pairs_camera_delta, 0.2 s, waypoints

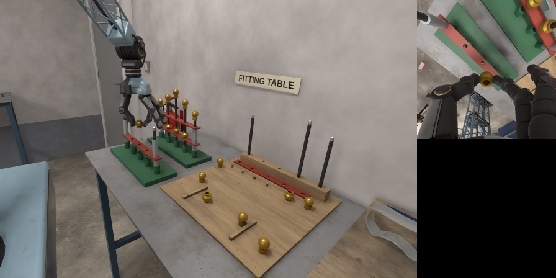R -282 -72 909, 0 94 35, 99 4 -11, 25, tips 0 -26 175, 30 94 176, 0 23 178, -30 95 176. Camera 466, 4 -93 -36

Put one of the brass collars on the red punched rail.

position x=-36 y=+15 z=+37 rotation rx=+0.5 ry=+0.0 rz=+0.1 grip=-15 thumb thumb_x=+0 thumb_y=+12 thumb_z=-4 index index_x=+0 index_y=+1 index_z=+0 middle middle_x=+0 middle_y=-18 middle_z=-6 ring ring_x=+0 ring_y=+0 ring_z=+0
